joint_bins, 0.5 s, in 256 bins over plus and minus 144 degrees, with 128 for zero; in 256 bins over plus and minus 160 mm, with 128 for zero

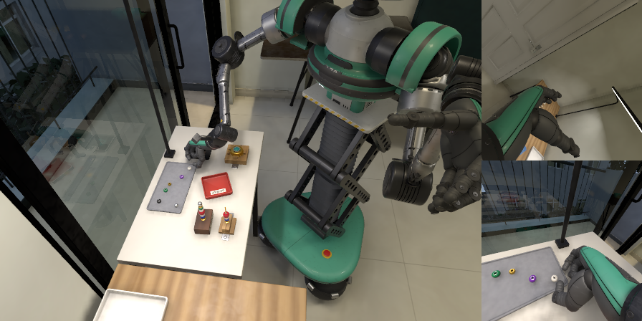R joints 48 47 -83 97 17 -91 161, 476 -291 26, 45 -1 -89, -2 -100 0, 12, tips 17 28 106, 17 67 108, 6 43 75, -10 40 66, -21 39 59. L joints 44 23 24 129 15 -94 105, 476 416 612, 95 -30 6, -30 -90 31, 96, tips 15 12 123, 21 -106 124, 4 -106 125, -13 -107 122, -28 -104 102. Torso joints 348. Camera 821 504 912, -41 -56 -72, -78 62 -4

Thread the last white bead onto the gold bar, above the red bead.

127 125 128 122 127 131 128 32 128 128 128 128 128 128 128 128 128 128 128 128 128 128 128 128 128 128 128 128 128 128 255 128 128 128 128 128 128 128 128 128 128 128 128 128 128 128 128
